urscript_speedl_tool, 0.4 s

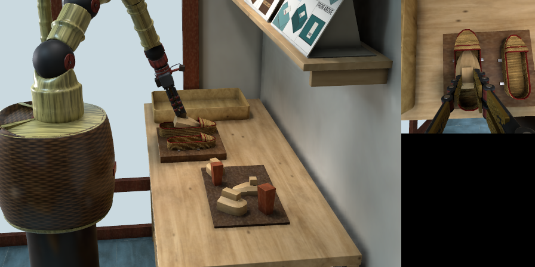R -96 857 2365, 35 94 5, 12 1 -99, 25. Camera 1006, 0 38 92, 100 0 0

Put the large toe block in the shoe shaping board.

speedl(in_tool([0.008, 0.000, 0.049, 0.01, 0.35, 0.00]), a=5)
rq_move(229)
